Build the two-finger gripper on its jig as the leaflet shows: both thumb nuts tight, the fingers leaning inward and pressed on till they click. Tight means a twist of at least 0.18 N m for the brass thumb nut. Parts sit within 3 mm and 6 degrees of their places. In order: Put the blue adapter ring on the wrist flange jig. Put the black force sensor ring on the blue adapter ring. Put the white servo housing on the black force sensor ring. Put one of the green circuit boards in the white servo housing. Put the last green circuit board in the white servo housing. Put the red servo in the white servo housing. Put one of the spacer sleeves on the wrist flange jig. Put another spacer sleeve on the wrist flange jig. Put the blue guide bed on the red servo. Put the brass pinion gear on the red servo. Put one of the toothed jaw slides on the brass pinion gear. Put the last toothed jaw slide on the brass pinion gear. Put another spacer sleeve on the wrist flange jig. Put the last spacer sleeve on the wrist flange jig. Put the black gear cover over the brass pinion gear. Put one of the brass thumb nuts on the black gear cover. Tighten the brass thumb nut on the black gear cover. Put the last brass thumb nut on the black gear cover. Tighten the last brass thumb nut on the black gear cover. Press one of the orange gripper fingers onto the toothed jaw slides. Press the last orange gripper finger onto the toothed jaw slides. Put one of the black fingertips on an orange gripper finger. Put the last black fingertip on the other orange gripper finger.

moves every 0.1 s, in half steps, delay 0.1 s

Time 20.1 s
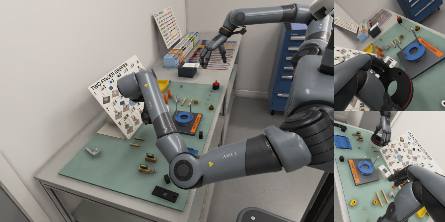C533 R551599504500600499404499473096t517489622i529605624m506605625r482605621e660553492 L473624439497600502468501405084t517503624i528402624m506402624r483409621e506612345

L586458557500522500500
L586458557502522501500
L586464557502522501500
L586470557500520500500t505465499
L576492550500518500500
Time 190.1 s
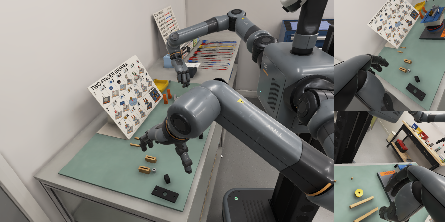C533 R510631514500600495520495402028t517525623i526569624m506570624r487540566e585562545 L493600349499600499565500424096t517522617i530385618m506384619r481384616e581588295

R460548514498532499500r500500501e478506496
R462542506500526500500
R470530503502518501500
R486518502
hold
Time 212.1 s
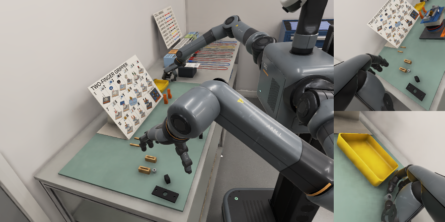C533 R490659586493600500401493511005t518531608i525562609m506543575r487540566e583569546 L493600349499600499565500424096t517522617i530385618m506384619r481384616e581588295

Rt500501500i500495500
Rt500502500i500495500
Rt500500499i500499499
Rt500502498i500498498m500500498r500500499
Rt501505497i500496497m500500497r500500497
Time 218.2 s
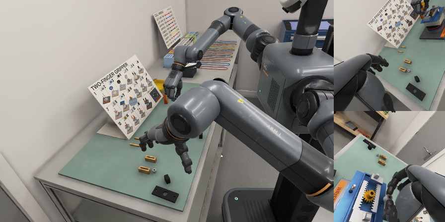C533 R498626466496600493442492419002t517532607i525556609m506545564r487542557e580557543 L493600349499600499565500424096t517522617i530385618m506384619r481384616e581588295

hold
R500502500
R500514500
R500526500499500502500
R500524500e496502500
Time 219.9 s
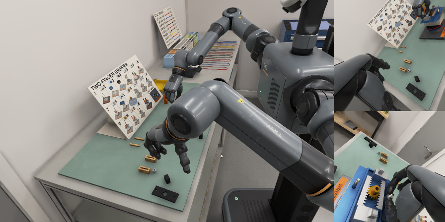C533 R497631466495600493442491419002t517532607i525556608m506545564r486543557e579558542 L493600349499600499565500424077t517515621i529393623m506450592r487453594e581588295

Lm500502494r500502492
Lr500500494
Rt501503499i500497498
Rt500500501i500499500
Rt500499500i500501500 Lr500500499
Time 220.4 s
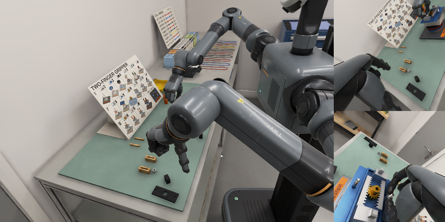C533 R497631466495600493442491419002t517532607i525556608m506545564r486543557e579558542 L493600349499600499565500424071t517513622i529394624m506456575r487460568e581588295

Rt500498500i500502500
Rt500497500i500502500
Rt500497500i500503500
Rt500496500i500507500m500499504r500499504
Rt500498500m500499507r500499505
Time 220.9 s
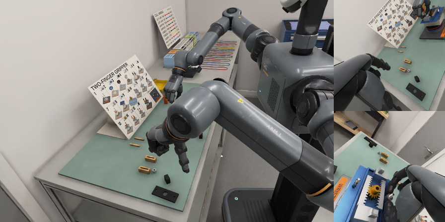C533 R497632466495600493442491419006t517529608i525559609m506545564r486543557e579558542 L493600349499600499565500424071t517513622i529394624m506456575r487460567e581588295

Rm500499507r500499505
Rm500500506r500499505
R502500501m500500504r500499505
R503498504m500501503
R503496504
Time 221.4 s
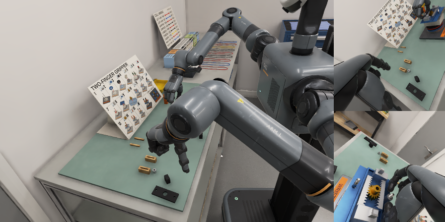C533 R498632466495600493442491419011t517527608i526565609m506543573r487541565e579558543 L493600349499600499565500424071t517513622i529394624m506456575r487460567e581588295

R501492503
R502480501 L497508507t500495502i499510502
R500464500 L490524520500502500500t500489502i499516501
R499446502 L484536528502502501500t500489501i499514498
R500430504500502500500 L482542533502502501500t500490500i499511493
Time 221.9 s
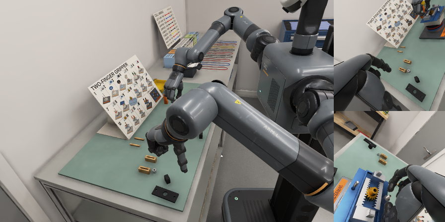C533 R498627466495600493442491419011t517527608i526565609m506544575r487541566e581557543 L492602351499600499564500423060t517507623i528405625m506456575r487460567e581588295

R503428521501506498500 L481544535502504501500t500491495i500511486
R507434550504510497500 L483544536t500488488i499511487
R513448575504512495500 L482544538501502503500t500488485i499510492
R515462589504514495500 L482544538503504504500t500490489i499510498
R515470594504514497500 L483544536t500490495i500505500
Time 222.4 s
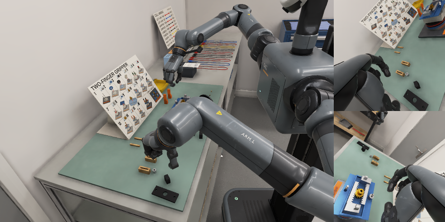C533 R500609476496600495436493423011t517527608i526565609m506544575r487541566e592555544 L487615361499600501562501422031t517488613i527425609m506456575r487460567e575591297

R515472594504514497500 L481544535502502501500t500490498i500505499
R515476589503514495500 L481544535502504501500t500496499i500504499
R513478584503514495500 L481546535t500499500i500503500
R511482570504510495500 L481544535501502503500t500499500
R508486553504506497500 L481544535501502503500t500497500
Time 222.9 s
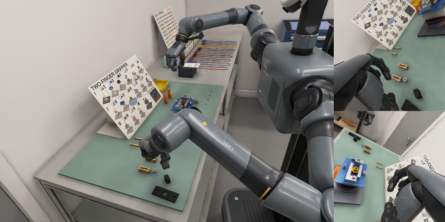C533 R504601503498600498426497433011t517527608i526565609m506544575r487541566e607557545 L481628372498600502560503420016t517477608i526433609m506456575r487460567e566601302

R503490530501504498500 L481544535504504502500t500500499i500501500
R501496512 L481544535t500497499i500504498m500500499r500500498
R499498502 L481544535501502503500t500499500i500501500m500499500r500500499
L483544536501504503500t500497500i500502499m500500499r500500499
L483540534t500499501i500498501m500500501r500500501
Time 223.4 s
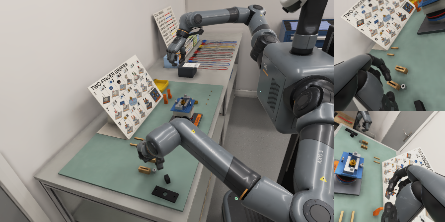C533 R504600509499600498424498435011t517527608i526565609m506544575r487541566e608558545 L476639381497600504558505418012t518474607i526436608m506456574r487460566e561607307

L485536531502502501500
L490526522
hold
L500502500
hold
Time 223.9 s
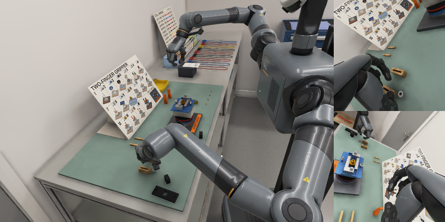C533 R504600509499600499424499435011t517527608i526565609m506544575r487541566e608558545 L472647387497600505556506417011t518473608i526434609m506456575r487460567e557612311

hold
L501516498
L501534498
L501542498
L499538497
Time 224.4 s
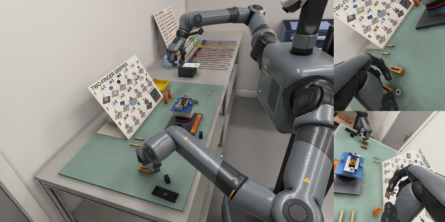C533 R504600509499600499424498435011t517527608i526565609m506544575r487541566e608558545 L472651387497600505556506417011t518473608i526434609m506456575r487460567e558614312

L501536498
L500530500
L500516500
hold
hold
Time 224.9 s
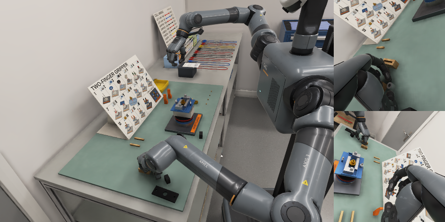C533 R504600509499600499424499435011t517527608i526565609m506544575r487541566e608558545 L472659387497600505556506417011t518473608i526434609m506456575r487460567e559617313

Lt500497500i500503500
Lt500495500i500505500
Li500505500
Li500505500
Li500505500
Lt500499500i500505500
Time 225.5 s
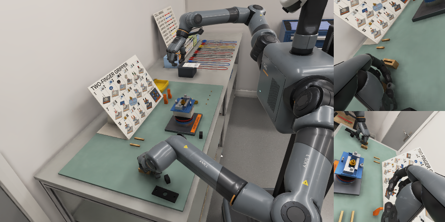C533 R504600509499600499424499435011t517527608i526565609m506544575r487541566e608558545 L472659387497600505556506417003t518468608i525441609m506456575r487460567e559617313

Lt500502499i500501499
Lt500499498i500502498m500500499r500500499
Lt501496497i500503497m500500497r500500497
Lt501494498i500504498
Lm500500497r500500497
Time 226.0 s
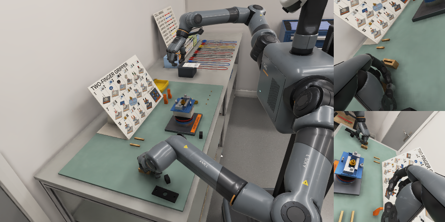C533 R504600509499600499424499435011t517527608i526565609m506544575r487541566e608558545 L472659387497600505556506417002t517468606i525443608m506456573r487460565e559617312

Lt501495499i500505499m500500497r500500497
Lm500500497r500500497
Lt501494499i500506498m500500497r500500497
Lt501494498m500500497r500500497
L500496500
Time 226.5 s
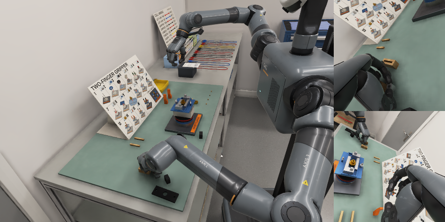C533 R504600509499600499424499435011t517527608i526565609m506544575r487541566e608558545 L472659387497600505556506417001t517467607i525444609m506456569r487460560e559617312

L500494500i499506497m500500497r500499498
L500492500
L500492500
L500488500m500499498r500499499
L500482500
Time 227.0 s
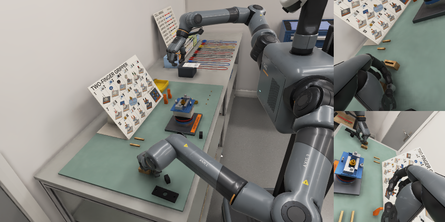C533 R504600509499600499424499435011t517527608i526565609m506544575r487541566e608558545 L472657387497600505556506417001t517467607i525444609m506456565r487459557e559616312

L500476500
L500472500
L500472500
L500474500
L500480500
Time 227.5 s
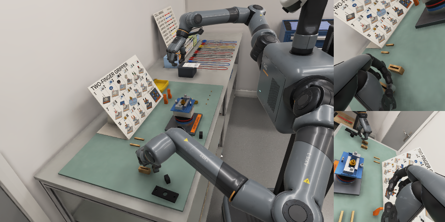C533 R504600509499600499424499435011t517527608i526565609m506544575r487541566e608558545 L472650387497600505556506417001t517467607i525444609m506455564r487458557e558613311

L500486500
L500492500
hold
hold
L512488512500504500500
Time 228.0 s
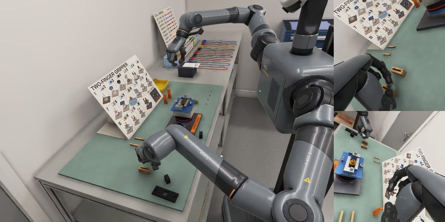C533 R504600509499600499424499435011t517527608i526565609m506544575r487541566e608558545 L472648387497600505556506417001t517467607i525444609m506455564r487458557e558613311

L525472527500508500500
R502500501 L537458542500516500500
L545450555500522500500
L549450564500524500500
L549456573501526498500
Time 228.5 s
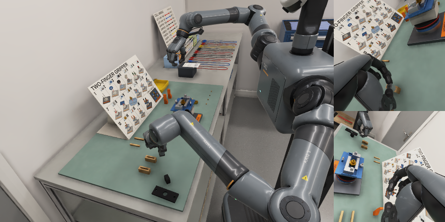C533 R505600509499600499424499435011t517527608i526565609m506544575r487541566e608558545 L482637399497600505542506410001t517467607i525444609m506455564r487458557e554611313

L548462579501526498500
L548464581500526500500
L548468583502526501500
L548470585503526499500
L545472586501526498500
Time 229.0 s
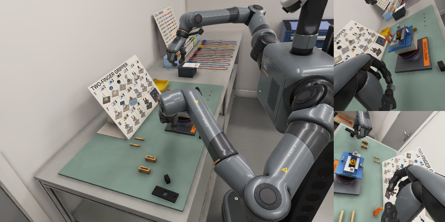C533 R505600509499600499424499435011t517527608i526565609m506544575r487541566e608558545 L494629420498600506521506402001t517467607i525444609m506455564r487458557e545611320

L545474586500526500500
L545478586502524501500
L547478587503524499500
L547478587501526498500
L543482585500526500500
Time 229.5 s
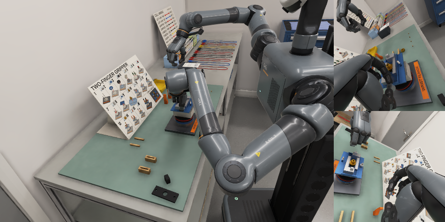C533 R505600509499600499424499435011t517527608i526565609m506544575r487541566e608558545 L507622444501600507497507400001t517467607i525444609m506455564r487458557e533610337

L539488579502522501500i500507496r500499499e473486565
L533496565503516499500
L522510537
L509522513502502501500
L502518501
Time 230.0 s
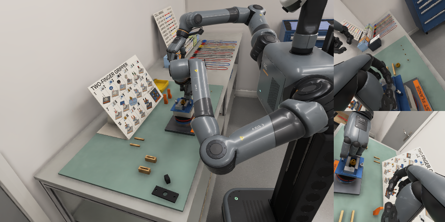C533 R505600509499600499424499435011t517527608i526565609m506544575r487541566e608557545 L515622460502600506482507402001t517467607i525444609m506455564r486457556e527607353

hold
hold
hold
L500506500
L500512500
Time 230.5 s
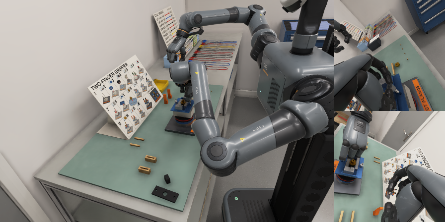C533 R505600509499600499424498435011t517527608i526565609m506544575r487541566e608557545 L515623460501600507482507402001t517467607i525444609m506455564r486457556e527608352

L501512498
L501510498
L500506500
hold
hold
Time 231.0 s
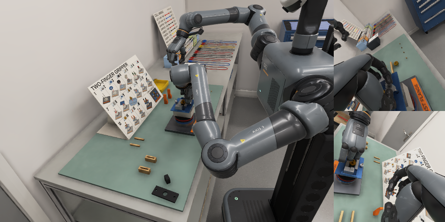C533 R505600509499600499424498435011t517527608i526565609m506544575r487541566e608557545 L515626460502600507482507402001t517467607i525444609m506455564r486457556e528610352

hold
L500512500
L500526500
L500526500
L500518500
L500510500
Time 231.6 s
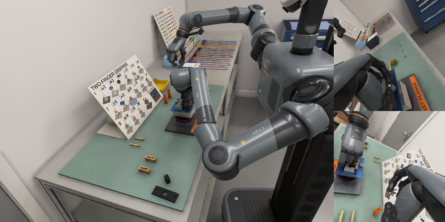C533 R505600509499600499424499435011t517527608i526565609m506544575r487541566e608557545 L515630460502600507482507402001t517467607i525444609m506455564r486457556e529611352

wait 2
Lt502496499i500505497
Lt501499500i500502499
Lt500501500i500499500
Lt500501500
Lt500502500i500498500
Lt500502500i500497500
Lt500506500i501492500m500500502r500501502
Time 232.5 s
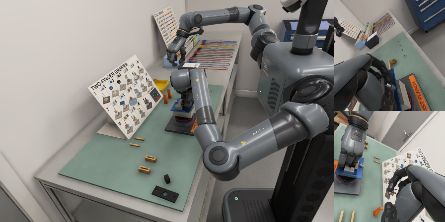C533 R505600509499600499424499435011t517527608i526565609m506544575r487541566e608557545 L515631461502600507482507402005t517470608i525441609m506455564r486457556e529612351

Lt500504500m500501505r500501505
Lt500501500i500496500m500502507r500501505
Lm500501507r500501505
L501500498m500500506r500501505
L500498496r500501505
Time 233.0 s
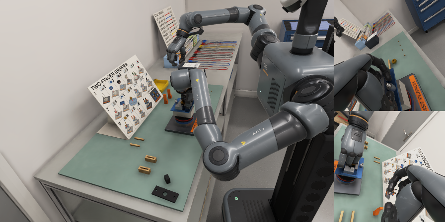C533 R505600509499600499424499435011t517527608i526565609m506544575r487541566e608557545 L515631460502600507482507402011t517473608i526435609m506457573r487459563e529612351

L498496495
L499494497
L501488498
L500470500
L501454498t500503500i500497500
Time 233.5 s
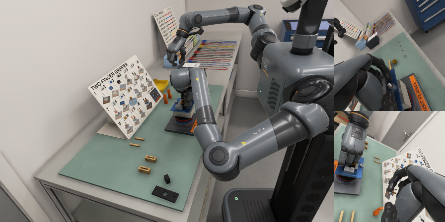C533 R505600509499600499424499435011t517527608i526565609m506544575r487541566e608557545 L515629460501600507482507402011t517473608i526435609m506456574r487460566e529611351

L498440490t500508501i501492500
L493438474t500509500i501490500
L486466442499502502500t501508500
L477498414500502504500
L475518401500502504500t500502500
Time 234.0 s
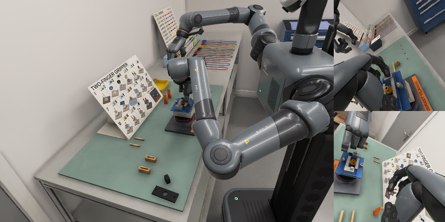C533 R505600509499600498424498435011t517527608i526565609m506544575r487541566e608557545 L512617448499600507481507402026t518483608i527424609m506456574r487460566e529607343

L475528401
L475532404499504502500
L476534406500504504500
L477536405500502504500
L475536404498502504500
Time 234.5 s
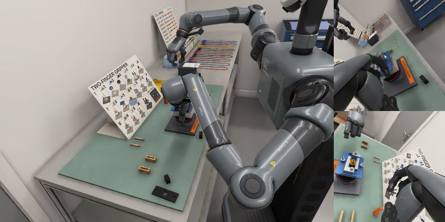C533 R504600509499600498424498435011t517527608i526565609m506544575r487541566e608557545 L506625424496600508479507403027t517484608i527424609m506456574r487460566e539610327

L475534404498504504500
L475534406
L475534406499502502500
L475534404500502504500
L477534405500502504500
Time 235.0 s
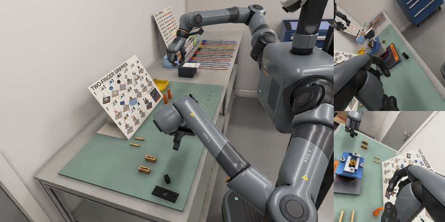C533 R505600509499600498424498435011t517527608i526565609m506544575r487541566e608557545 L499634398493599508476506403027t517484608i527424609m506456574r487460566e554610313

L475534404498502504500
L475534404498502504500
L476534408498502504500
L477530414498502504500
L480526422501502503500
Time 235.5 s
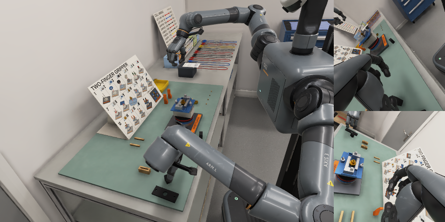C533 R505600509499600499424498435011t517527608i526565609m506544575r487541566e608557545 L493643371489599508474505404027t517484608i527424609m506456574r487460566e565609305

L484522437499502502500e511490490
L490516457
L495508478
L499502493
hold
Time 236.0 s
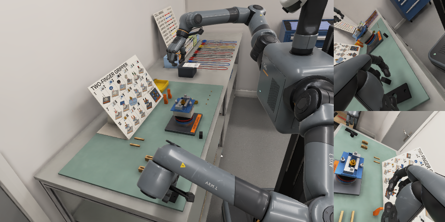C533 R505600509499600499424498435011t517527608i526565609m506544575r487541566e608558545 L490648359488599509473505404027t517484608i527424609m506456574r487460566e568607303

hold
L500516500
L500534500
L502542501
L501542503
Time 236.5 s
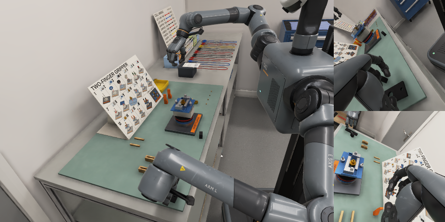C533 R505600509499600499424499435011t517527608i526565609m506544575r487541566e608558545 L490652359488599508473505404027t517484608i527424609m506456574r487460566e568609304

L500538500
L500530500
L500516500
hold
hold
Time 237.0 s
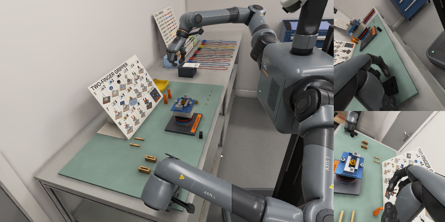C533 R505600509499600499424499435011t517527608i526565609m506544575r487541566e608558545 L490660359488599508473505404027t517484608i527424609m506456574r487460566e569612305

Lt500497500i500503500
Lt500495500i499505500
Lt500495500i499505500
Li500505500
Lt500498500i500505500
Lt500498500i500503500
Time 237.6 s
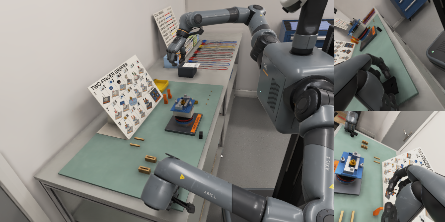C533 R505600509499600499424498435011t517527608i526565609m506544575r487541566e608558545 L490660359488599508473505404018t517478608i526431609m506456574r487460566e569612305

Lt500500499i500502499
Lt501498499i500504498m500500498r500500498
Lt501497499i500505498m500500497r500500497
hold
Lt500496499m500500498r500500498
Li499506498m500500498r500500498
L500500500t500495499m500500498r500499498
L500498500
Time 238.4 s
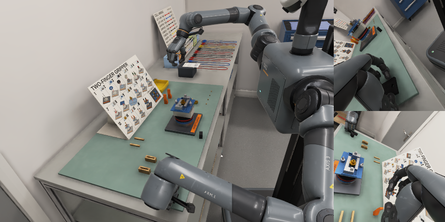C533 R505600509499600499424498435011t517527608i526565609m506544575r487541566e608558545 L490660359488599508473505404017t517478608i526432609m506456570r487459562e569612305

L500496500t501494498i500508497m500500498r500499498
L500494500t501493498i499509497m500500498
L500490500t501492497i499510496m500500498r500500498
L500486500
L500482500t501490497i499510496m500499498r500500498
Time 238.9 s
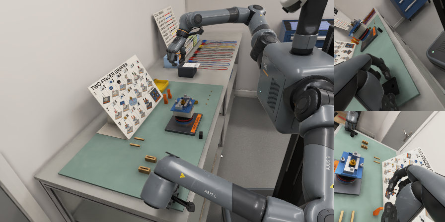C533 R505600509499600499424499435011t517527608i526565609m506544575r487541566e608558545 L490658359488599508473505404017t517478608i526432609m506456567r487458559e569611305

L500476500
L500472500t501489496i499512495m500499498r500499499
L500470500
L500472500
L499480502t502488496m500500498r500500499
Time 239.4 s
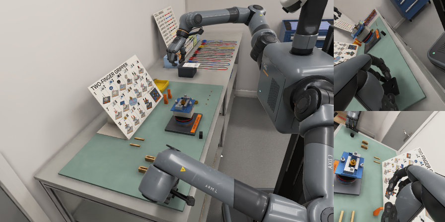C533 R505600509499600499424499435011t517527608i526565609m506544575r487541566e608558545 L490650359488599508473505404018t517478608i526432610m506455565r487457558e568609304

L500488500
L500494500
hold
hold
hold
L507490523
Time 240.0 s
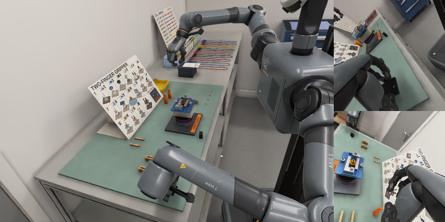C533 R505600509499600499424499435011t517527608i526565609m506544575r487541566e608558545 L490649359488599508473505404018t517478609i526432610m506455563r486458557e568608304

L512482548
L517474570499498502500
L521468586499496502500
L525462596
L525462599499498502500e471498515
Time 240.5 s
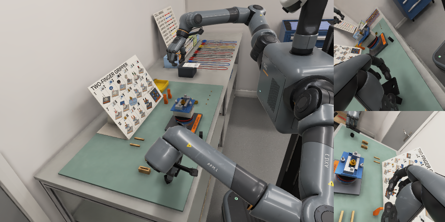C533 R505600509499600499424499435011t517527608i526565609m506544575r487541566e608558545 L494642379487599507474504403018t517478609i526432610m506455563r486458557e564609306

L525462599499496502500
L525464599
L525462601502496501500
L525462599501496503500
L525462599499498502500
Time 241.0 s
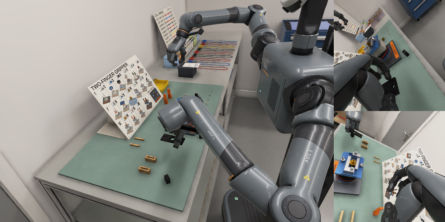C533 R505600509499600499424499435011t517527608i526565609m506544575r487541566e608557545 L500632404486599506477503403018t517478609i526432610m506455563r486458557e555610312

L525462599499498502500
L525462601
L525464601502496501500
L525464599499496502500
L525464599499496502500
